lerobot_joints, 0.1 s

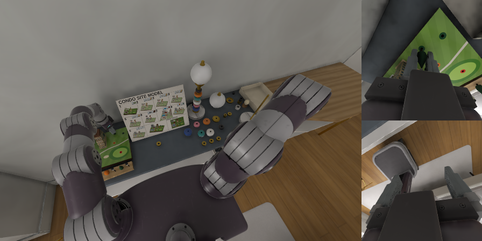R joints 69 8 54 118 -16 -1 -39, 140 -388 139, 1 -1 -100, -26 -97 1, 94. L joints 7 73 15 44 2 48 -69, 592 252 70, 0 -3 -100, -87 -50 2, 20. Torso joints 771. Base. Camera 10 -24 874, 52 -19 -83, -34 -94 0
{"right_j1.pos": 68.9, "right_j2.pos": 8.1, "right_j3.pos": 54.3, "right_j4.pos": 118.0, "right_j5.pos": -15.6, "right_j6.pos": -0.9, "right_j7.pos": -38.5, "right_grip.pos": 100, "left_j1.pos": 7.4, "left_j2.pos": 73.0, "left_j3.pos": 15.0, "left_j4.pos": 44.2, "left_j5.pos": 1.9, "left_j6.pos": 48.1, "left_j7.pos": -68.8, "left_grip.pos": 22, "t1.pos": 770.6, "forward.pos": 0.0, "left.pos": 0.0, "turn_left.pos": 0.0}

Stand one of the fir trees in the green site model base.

{"right_j1.pos": 69.0, "right_j2.pos": 8.0, "right_j3.pos": 54.4, "right_j4.pos": 117.9, "right_j5.pos": -15.6, "right_j6.pos": -0.9, "right_j7.pos": -38.6, "right_grip.pos": 100, "left_j1.pos": 7.4, "left_j2.pos": 74.0, "left_j3.pos": 15.0, "left_j4.pos": 43.6, "left_j5.pos": 1.9, "left_j6.pos": 47.7, "left_j7.pos": -68.7, "left_grip.pos": 0, "t1.pos": 770.6, "forward.pos": 0.0, "left.pos": 0.1, "turn_left.pos": 0.0}
